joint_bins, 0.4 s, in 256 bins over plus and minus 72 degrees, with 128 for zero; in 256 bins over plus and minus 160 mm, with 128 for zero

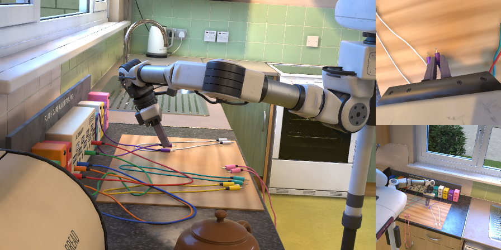R joints -25 103 99 83 53 99 123, 700 -158 45, -46 0 -89, 0 100 0, 10. Torso joints 631. Base. Camera 705 1407 456, -4 -97 -22, -100 3 7

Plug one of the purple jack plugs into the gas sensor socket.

113 139 114 151 111 111 79 1 128 128 128 128
